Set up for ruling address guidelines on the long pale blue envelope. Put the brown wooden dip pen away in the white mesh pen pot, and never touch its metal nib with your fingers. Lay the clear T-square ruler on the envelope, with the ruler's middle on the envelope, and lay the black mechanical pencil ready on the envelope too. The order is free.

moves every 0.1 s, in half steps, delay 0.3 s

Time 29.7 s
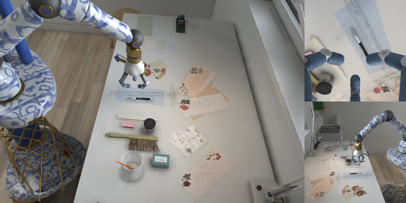C550 R489711448500600500588500548041t500471633i525514633m476514633e423604430

done
